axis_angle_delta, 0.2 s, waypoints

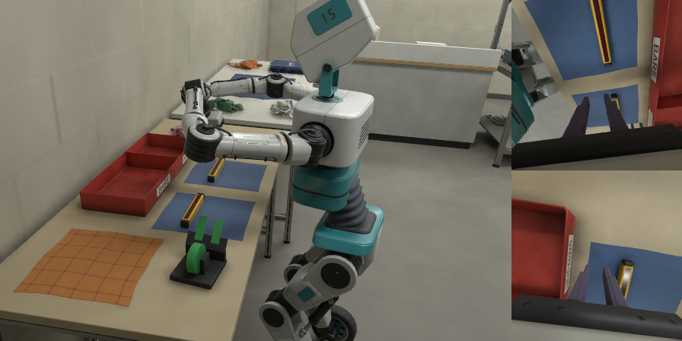R 614 -125 58, 0 0 -100, -96 -27 0, 28. L 423 131 181, -5 -34 -94, 98 16 -11, 33. Base. Camera -272 1360 770, 36 -84 -42, -91 -41 5

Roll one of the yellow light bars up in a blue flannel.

right position: 0.0 0.0 0.0
left position: 0.5 1.5 -0.4; rotation: 0.99 -0.06 0.08 6.1
base: 0.0 0.0 0.0
